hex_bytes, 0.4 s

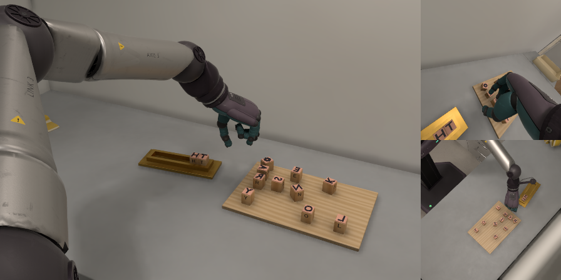R 53 488 838, -2 99 13, 99 0 12, 18, tips 15 24 124, 15 70 126, 6 43 74, -10 40 66, -21 39 59. Base. Camera 589, -1 50 87, 100 2 0

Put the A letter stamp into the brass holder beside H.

73199389573D89FC6CD02800800800800800800800800800800800800800800800800800800
